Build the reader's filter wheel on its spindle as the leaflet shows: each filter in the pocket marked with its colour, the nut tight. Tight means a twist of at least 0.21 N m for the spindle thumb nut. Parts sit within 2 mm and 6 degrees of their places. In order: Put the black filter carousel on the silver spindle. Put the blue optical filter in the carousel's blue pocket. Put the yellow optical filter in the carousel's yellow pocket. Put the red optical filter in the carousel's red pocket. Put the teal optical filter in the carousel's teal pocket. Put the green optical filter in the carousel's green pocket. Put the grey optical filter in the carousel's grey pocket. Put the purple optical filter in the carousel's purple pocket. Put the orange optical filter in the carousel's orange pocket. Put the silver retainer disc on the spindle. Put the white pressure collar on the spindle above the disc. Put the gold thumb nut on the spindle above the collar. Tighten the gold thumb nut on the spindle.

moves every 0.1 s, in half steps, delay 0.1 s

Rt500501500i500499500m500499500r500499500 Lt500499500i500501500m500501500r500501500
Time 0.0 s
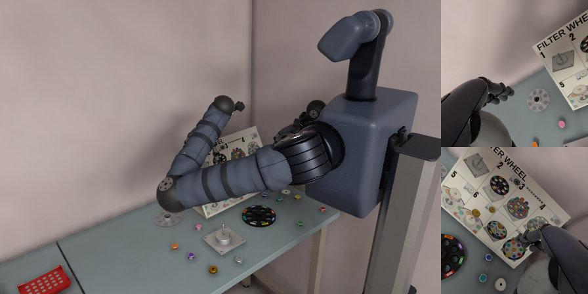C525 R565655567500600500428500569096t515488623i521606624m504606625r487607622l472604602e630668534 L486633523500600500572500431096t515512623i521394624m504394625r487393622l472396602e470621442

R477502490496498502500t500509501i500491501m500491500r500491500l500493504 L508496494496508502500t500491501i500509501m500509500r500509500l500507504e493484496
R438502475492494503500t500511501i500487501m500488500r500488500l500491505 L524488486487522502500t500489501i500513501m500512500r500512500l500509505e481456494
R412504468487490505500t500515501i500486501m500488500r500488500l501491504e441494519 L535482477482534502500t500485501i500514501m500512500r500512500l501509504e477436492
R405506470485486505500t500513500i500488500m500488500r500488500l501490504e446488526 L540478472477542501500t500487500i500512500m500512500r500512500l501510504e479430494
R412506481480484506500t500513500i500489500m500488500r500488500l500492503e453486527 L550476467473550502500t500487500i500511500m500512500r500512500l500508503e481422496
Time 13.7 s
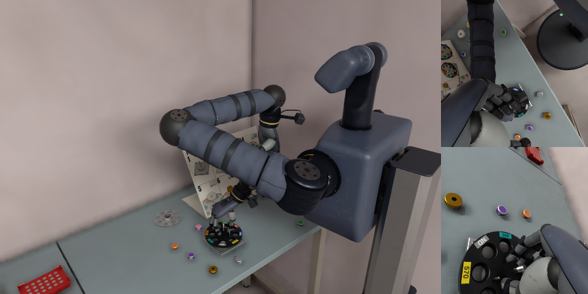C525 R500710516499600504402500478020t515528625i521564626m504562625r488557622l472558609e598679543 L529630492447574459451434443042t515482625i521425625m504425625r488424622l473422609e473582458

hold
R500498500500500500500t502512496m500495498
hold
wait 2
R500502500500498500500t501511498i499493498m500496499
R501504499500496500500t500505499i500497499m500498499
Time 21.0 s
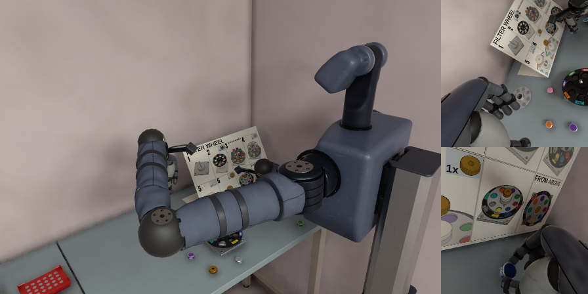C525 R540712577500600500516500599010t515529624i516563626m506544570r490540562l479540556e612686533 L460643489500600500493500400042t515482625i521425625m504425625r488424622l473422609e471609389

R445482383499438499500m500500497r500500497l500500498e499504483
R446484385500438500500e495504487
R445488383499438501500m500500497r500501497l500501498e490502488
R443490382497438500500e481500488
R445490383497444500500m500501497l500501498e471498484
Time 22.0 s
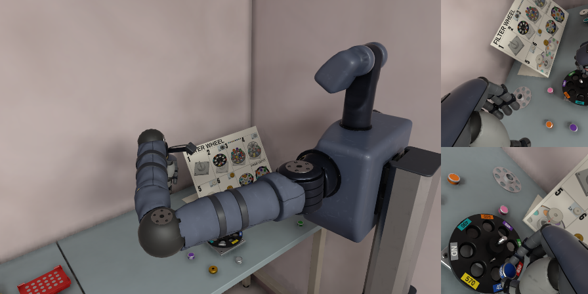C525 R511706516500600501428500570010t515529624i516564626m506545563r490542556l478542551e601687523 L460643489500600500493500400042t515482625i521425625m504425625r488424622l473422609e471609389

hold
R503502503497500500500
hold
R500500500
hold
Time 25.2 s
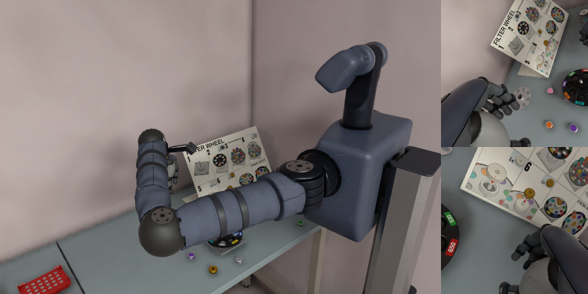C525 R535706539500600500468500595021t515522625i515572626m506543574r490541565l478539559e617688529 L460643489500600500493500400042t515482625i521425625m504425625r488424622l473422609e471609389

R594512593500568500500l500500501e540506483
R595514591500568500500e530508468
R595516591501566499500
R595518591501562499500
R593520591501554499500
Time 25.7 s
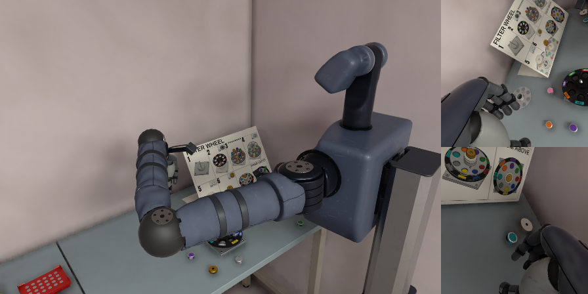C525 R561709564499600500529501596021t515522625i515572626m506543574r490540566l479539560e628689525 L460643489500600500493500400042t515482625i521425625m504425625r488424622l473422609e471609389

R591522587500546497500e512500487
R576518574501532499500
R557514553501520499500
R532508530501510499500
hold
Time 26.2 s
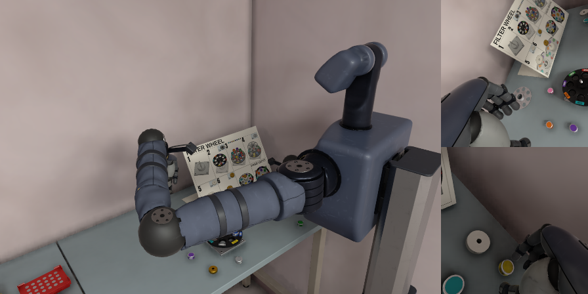C525 R581714583500600500560500580021t515522625i515572626m506543574r490540566l479539560e633689523 L460643489500600500493500400042t515482625i521425625m504425625r488424622l473422609e471609389

hold
hold
R500514500
R499524499t500505500i500495500
R500522497t500506500i500494500
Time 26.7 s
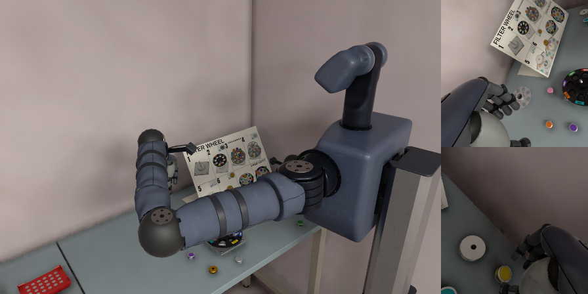C525 R584715586500600500562500578021t515522625i515572626m506543574r490540566l479539560e633689523 L460643489500600500493500400042t515482625i521425625m504425625r488424622l473422609e471609389

R501514499i500493500
R500508500t500505500i501493500
Rt500505500i501493500
Rt500501499i500497499
Rt500505498i500494498m500500499r500500499l500500499
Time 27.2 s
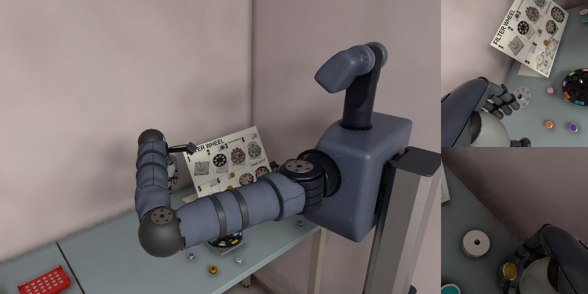C525 R584719586500600500562500578012t515528625i515565626m506543574r490540566l479539560e634689522 L460643489500600500493500400042t515482625i521425625m504425625r488424622l473422609e471609389

R497496497t501510497i501490497m500500497r500500497l500500497
R485482484500494500500t501513497i502489497l501500497
R468466467500484500500m500500497r500500497
R443466441500466500500i502488497m500500497r500500497l501501498e496500499
R421476421500446500500m500500497l501500498e500500497
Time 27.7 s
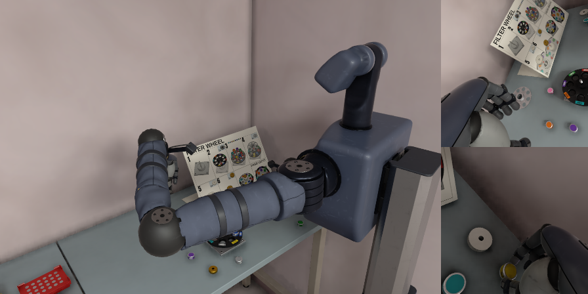C525 R580715582500600500558500582010t515529624i515564626m507544571r490540563l479539557e633689522 L460643489500600500493500400042t515482625i521425625m504425625r488424622l473422609e471609389

R416484414500432500500m500500497r500500497l500500498e506500500
R418484415500424500500m500500497r500500497l500500498e510498507
R423486421499422499500e510496515
R429490426497420500500m500500497r500501497l500501498e509494522
R431490430499420501500e507494528
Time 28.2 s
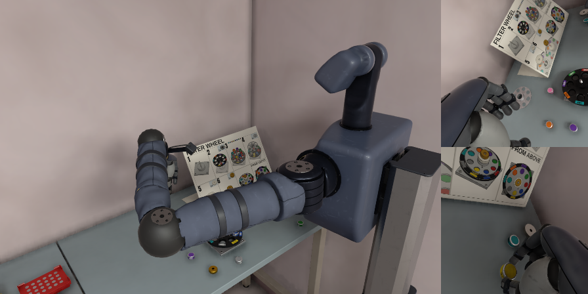C525 R558710560501600501500499600010t515529624i516563626m507544567r490540559l479540554e634689523 L460643489500600500493500400042t515482625i521425625m504425625r488424622l473422609e471609389

R434490433499420501500m500500497l500501498e501492534
R434492433499420501500e494490538
R434492433499422501500m500501498r499501499l500501499e483490542
R432490432499422501500
R431490430499420501500
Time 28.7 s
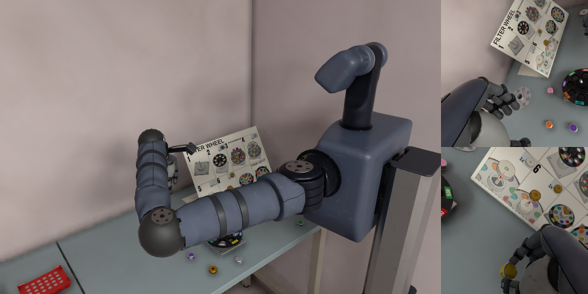C525 R540707542501600501432500574010t515529624i515563626m507544563r490541557l478541551e632687532 L460643489500600500493500400042t515482625i521425625m504425625r488424622l473422609e471609389

R428490428497420500500t501512497r500502499
R422490422497422500500
R416490417499424501500
R413492414499430501500
R422500425499448501500
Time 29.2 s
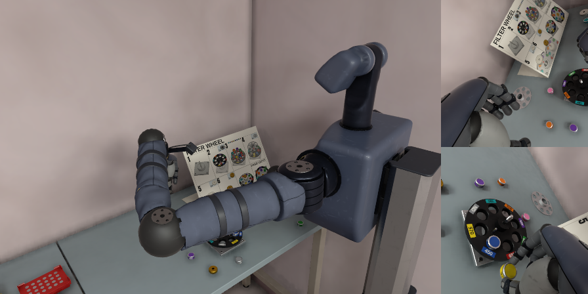C525 R520705521501600501400501509011t515529624i515563626m507545562r490543556l478542551e615684542 L460643489500600500493500400042t515482625i521425625m504425625r488424622l473422609e471609389

R438510440499466501500
R466512466499482501500
R488508489
R500504500
R501502501
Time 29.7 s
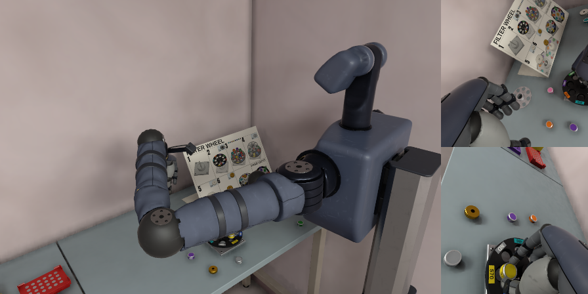C525 R506706508501600501402501481011t515529624i515563626m507545562r490543556l478542551e601681540 L460643489500600500493500400042t515482625i521425625m504425625r488424622l473422609e471609389

hold
hold
R500504500
R500508500
R500510500
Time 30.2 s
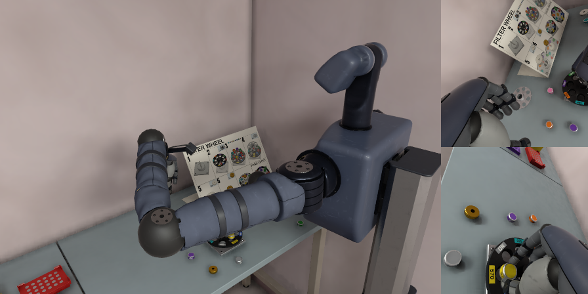C525 R506707508500600501402500481011t515529624i515563626m507545562r490543556l478542551e602681540 L460643489500600500493500400042t515482625i521425625m504425625r488424622l473422609e471609389

R500510500
R500512500
R500512500
hold
hold
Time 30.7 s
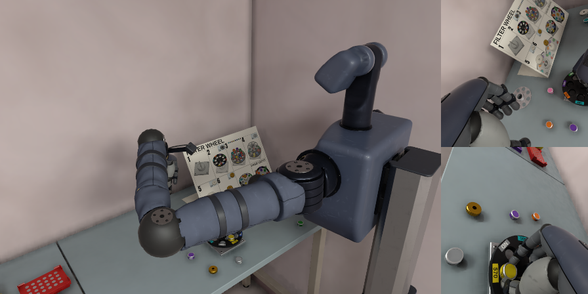C525 R506710508500600501402500481011t515529624i515563626m507545562r490543556l478542551e602682540 L460643489500600500493500400042t515482625i521425625m504425625r488424622l473422609e471609389

R501502501500496500500t501508498i501491497
R501500501500494500500t500503499i500497499
R501500501499494499500t500499500i500501500
R501498501500494500500t500498500i500502500
R500498500500494500500t500497500i500503500
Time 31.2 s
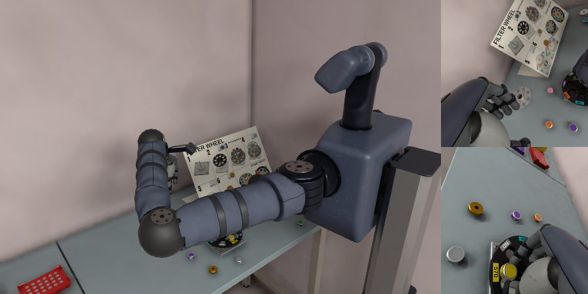C525 R506710508500600500403500477012t515528624i515564626m507545562r490543556l478542551e602681541 L460643489500600500493500400042t515482625i521425625m504425625r488424622l473422609e471609389

R501496499500494500500t500496500i500504500
R500492500t500495500i500506500m500499505r500498504l501498502
R500486500t500498500i500504500m500499506l500499503
R500480500m500501507r500498507l501498506
R500480500m499500506
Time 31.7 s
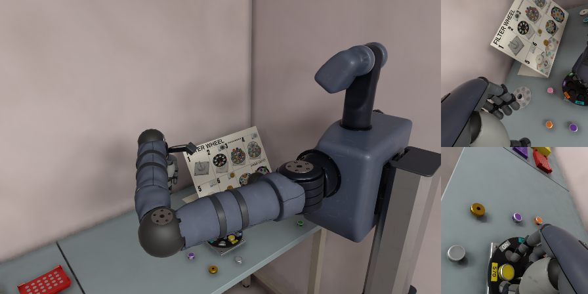C525 R507708508500600500404500474020t515523624i515571626m507544566r490541559l478540553e602681542 L460643489500600500493500400042t515482625i521425625m504425625r488424622l473422609e471609389

R500488500m499500505r500500504l500500503
Rm500499504r500500502l500500502
Rm500500502r500500502l500500502
Rr500500502
Rm500500501
Re503512476
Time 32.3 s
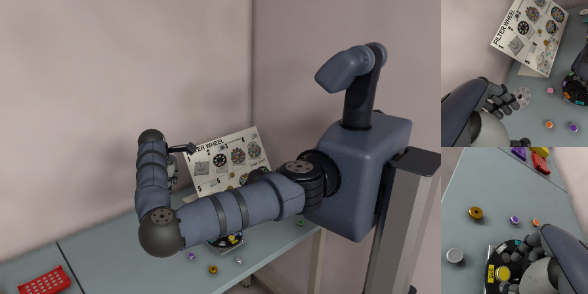C525 R507706508500600500403500474020t515523624i515571626m506544574r490541565l478539559e601680542 L460643489500600500493500400042t515482625i521425625m504425625r488424622l473422609e471609389

Re506524446
Re507528430
Re504524425
Re502518436
hold
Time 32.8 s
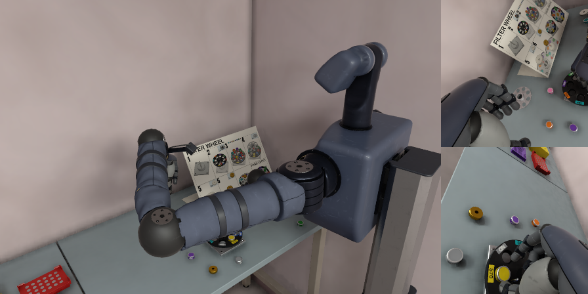C525 R507706508500600500403500474020t515523624i515571626m506543574r490541566l478540559e602686529 L460643489500600500493500400042t515482625i521425625m504425625r488424622l473422609e471609389

hold
hold
R526492516500510500500t500499500e524500525
R555488532500520500500e552498553
R584494545500534500500e583496561
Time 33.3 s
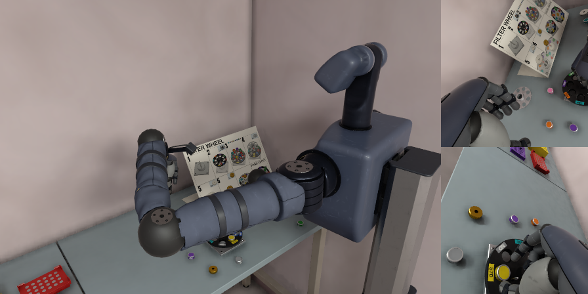C525 R508705509500600500403500477020t515523624i515571626m506543574r490541566l478540559e604687527 L460643489500600500493500400042t515482625i521425625m504425625r488424622l473422609e471609389

R600502554500550500500e604502529
R605508557500562500500
R605510557499570499500
R600510554500574497500
R594508554501574499500
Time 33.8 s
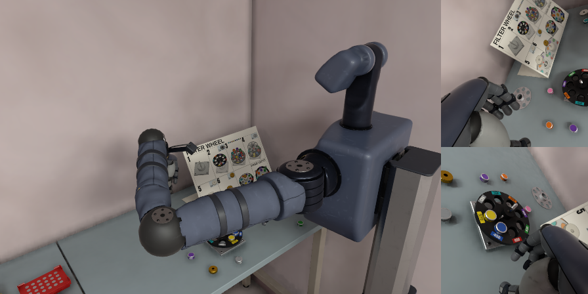C525 R534705523500600499403500525020t515522624i515571626m506543574r490541566l478540559e631687530 L460643489500600500493500400042t515482625i521425625m504425625r488424622l473422609e471609389

R590508553501576499500
R590510550501576499500
R502498504500502500500
hold
hold
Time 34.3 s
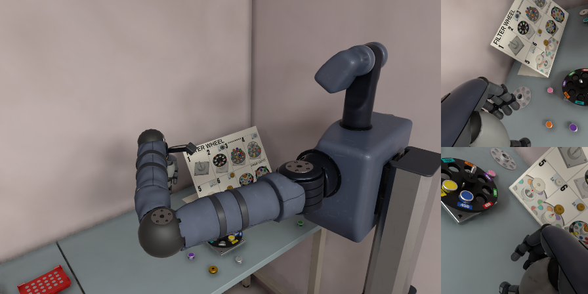C525 R547706531499600499417500556021t515522624i515571626m506543574r490541566l478540559e643687522 L460643489500600500493500400042t515482625i521425625m504425625r488424622l473422609e472609389

hold
hold
R482498499
R460496499
R442494498
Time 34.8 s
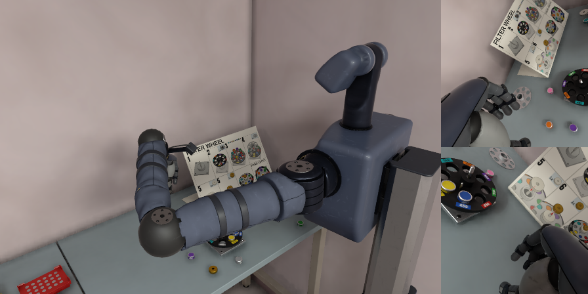C525 R546706531499600499418500557021t515522624i515571626m506543574r490541566l478540559e641688522 L460643489500600500493500400042t515482625i521425625m504425625r488424622l473422609e472609389

R433494498
R432494497e429500527
R441494499e438492549
R466496501e463492537
R489498500
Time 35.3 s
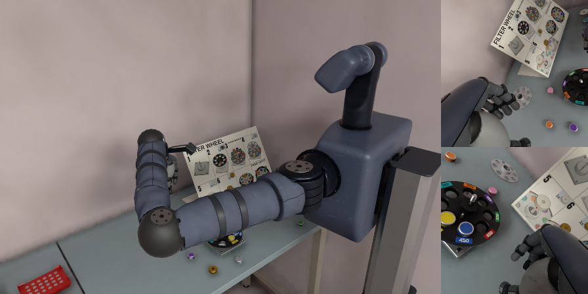C525 R529705530500600499418500557021t515522624i515571626m506543574r490541566l478540559e623689527 L460643489500600500493500400042t515482625i521425625m504425625r488424622l473422609e472609389

hold
hold
R501498499
R501492501e503492500 L500492500e500492500
R501480501e503478500 L500478500e500478500
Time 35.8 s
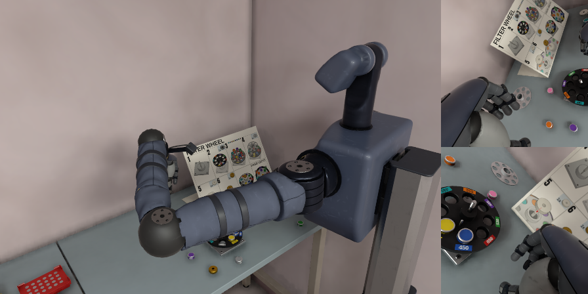C525 R528704530499600499418500557021t515522624i515571626m506543574r490541566l478540559e621688528 L460643489500600500493500400042t515482625i521425625m504425625r488424622l473422609e472609389

R500464500e500464500 L501464501e500464500
R501452499e497458500 L501452501e499456501
R501446499e494458500 L500446500e499456501
R500452500e497460500 L500452500e500458500
R499456501e499460501 L500458500e500460500
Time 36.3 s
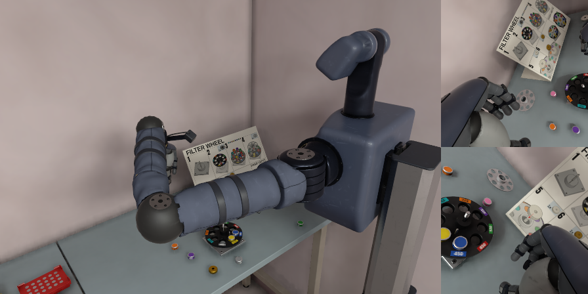C525 R528694530499600499418500557021t515522624i515571626m506543574r490541566l478540559e621679529 L460633489500600500493500400042t515482625i521425625m504425625r488424622l473422609e471600389

R500460500e500460500 L500460500e500460500
R500460500e500460500 L500460500e500460500
R501462499e501460499 L501462499e500460500
R500462500e503460500 L501462499e500460500
R500464500e503460500 L500464500e500460500
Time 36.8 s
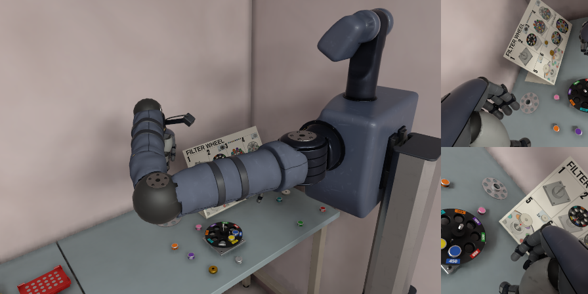C525 R528682530499600499418500557021t515522624i515571626m506543574r490541566l478540559e621668529 L460621489500600500493500400042t515482625i521425625m504425625r488424622l473422609e471589389

R501472501e507460501 L500472500e501462499
Re507476498 L500486500e501478499
R500498500
hold
hold
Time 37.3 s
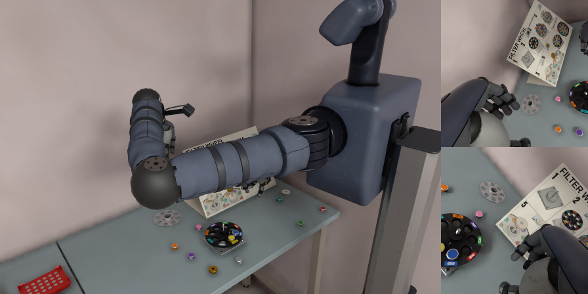C525 R528677530499600499418500557021t515522624i515571626m506543574r490541566l478540559e622661528 L460616489500600500493500400042t515482625i521425625m504425625r488424622l473422609e472581389

hold
R511508535500514500500
R525520573500530500500
R543532597500550500500
R559540607500566500500
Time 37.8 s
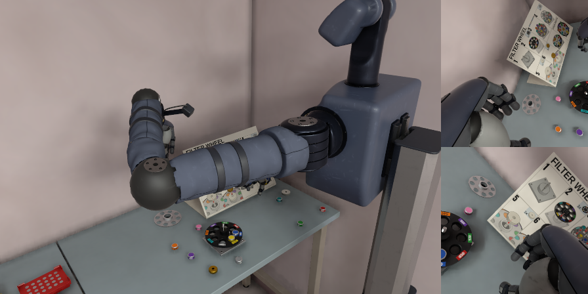C525 R530679538499600499424500565021t515522624i515571626m506543574r490541566l478540559e624661529 L460616489500600500493500400042t515482625i521425625m504425625r488424622l473422609e472581389

R573542598501578499500e532504475 L501500501
R586542577501582499500e530504465
R601542550503580500500e538506450
R614542527501578499500e544504440
R628542507501574499500e551498433
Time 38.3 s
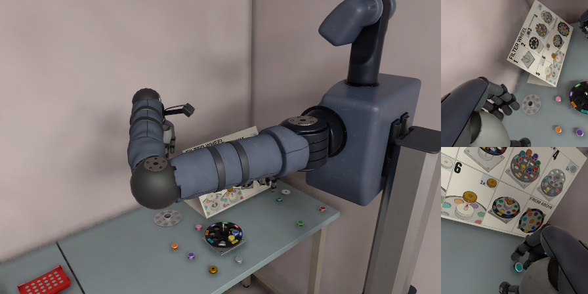C525 R548689560499600499477501597021t515522624i515571626m506543574r490541566l478540559e633662520 L460616489500600500493500400042t515482625i521425625m504425625r488424622l473422609e472581389

R633546495501572499500e557492427
R633550489501570499500e553488429
R628552491500568497500e544486435
R619556501499562499500e544486467
R605556510500552500500e539486490
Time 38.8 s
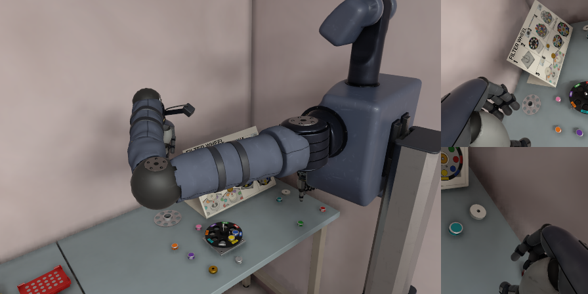C525 R583702560499600500543500590021t515522624i515571626m506543574r490541566l478540559e647659502 L460616489500600500493500400042t515482625i521425625m504425625r488424622l473422609e472581389

R581548515501538499500e527490495
R557538512500524497500
R530520509
hold
R499498499500500500500
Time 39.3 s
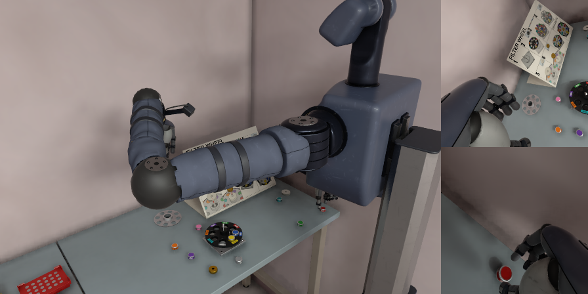C525 R606714563500600500573500569021t515522624i515571626m506543574r490541566l478540559e654657500 L460616489500600500493500400042t515482625i521425625m504425625r488424622l473422609e472581389

hold
R500500500
hold
R503508500
R504520498
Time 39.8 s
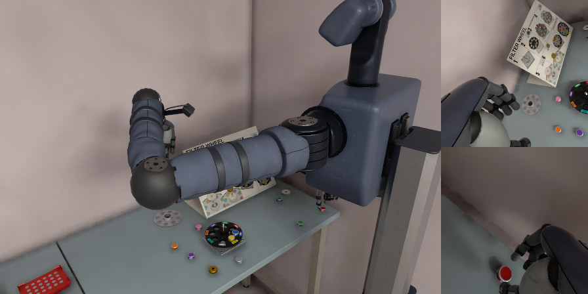C525 R605714563500600500573500569021t515522624i515571626m506543574r490541566l478540559e654657500 L460616489500600500493500400042t515482625i521425625m504425625r488424622l473422609e472581389

R503522497t500505500i500493500
R501518499e503498511
R500510500t500505500i500493499e506498517
Rt500504500i500493499
Rt500504500i501494500
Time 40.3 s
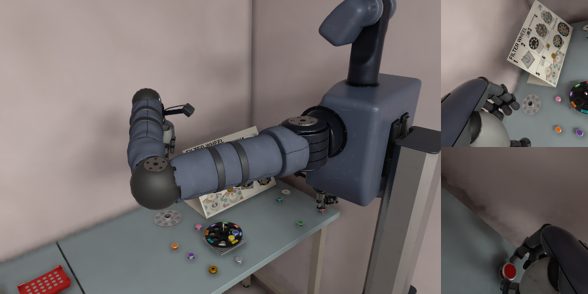C525 R606719563500600500573500569013t515527624i515565626m506544574r490541566l478540559e655657502 L460616489500600500493500400042t515482625i521425625m504425625r488424622l473422609e472581389

R500500500t500503499i500497499
Rt500507498i501493498m500500498r500500498l500500499
R486490498500502500500t501511497i502489496m500500497r500500497l501500497
R460472493500506500500e474512519
R424466484500504500500t501512497i501488497m500500497r500500497e453518533
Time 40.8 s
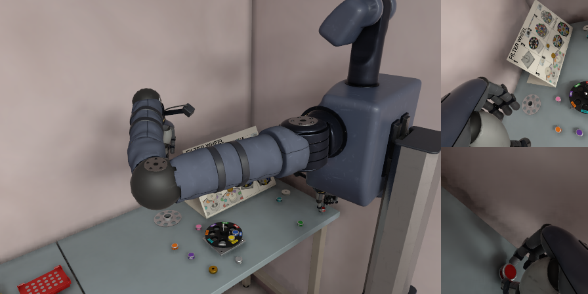C525 R605718562500600500573500568011t515528624i515563625m506544573r490541564l479540558e654657502 L460616489500600500493500400042t515482625i521425625m504425625r488424622l473422609e472581389

R387470475500492500500i501489497m500500497r500500497l501500498e426524527
R363478468499474499500m500500497l500500498e413524520
R359480467499458499500m500500497r500500497l500500498e419518523
R363482468500444500500m500500497l500500498e436510528
R371486468499432501500e452504534
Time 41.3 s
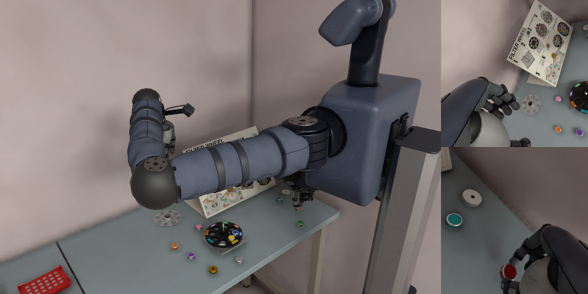C525 R575711556501600500561500579010t515528624i515562626m507544568r490540560l479540555e636662509 L460616489500600500493500400042t515482625i521425625m504425625r488424622l473422609e472581389

R381488469499420501500m500500497r500501498l500501498
R390488469499410501500
R400490464499406501500
R409492460499404501500m500501498r500501498l500501499e497490560
R413494452499404501500e494488565
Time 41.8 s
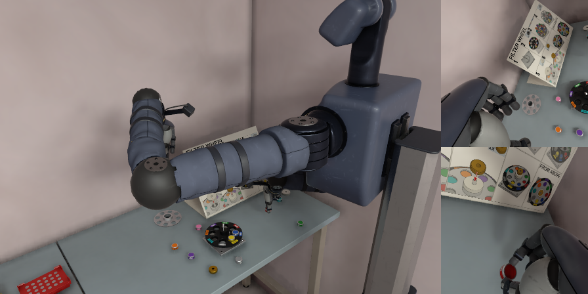C525 R543707547501600500490500600011t515528624i515562626m507544565r490541557l479541552e626663520 L460616489500600500493500400042t515482625i521425625m504425625r488424622l473422609e472581389

R416494447499404501500e485486563
R414496440497408503500e470484556
R411496434497414503500e454482550
R417496437499428501500
R429496445499448501500
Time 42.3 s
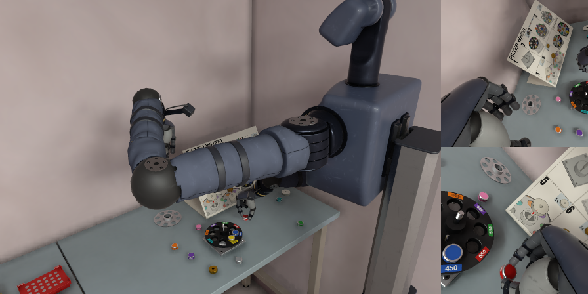C525 R519706532501600501418500557011t515528624i515562626m507545563r490542556l478541551e618659535 L460616489500600500493500400042t515482625i521425625m504425625r488424622l473422609e472581389

R452500461497468503500
R479504481
R498506496
hold
hold
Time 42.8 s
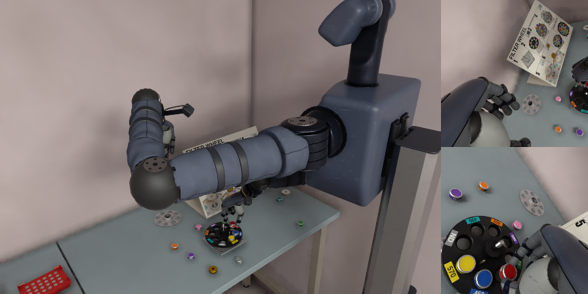C525 R508706524500600501406500534011t515528624i515562626m507545563r490542556l478541551e609657537 L460616489500600500493500400042t515482625i521425625m504425625r488424622l473422609e472581389

hold
hold
R499504499
R499508499
R500510500
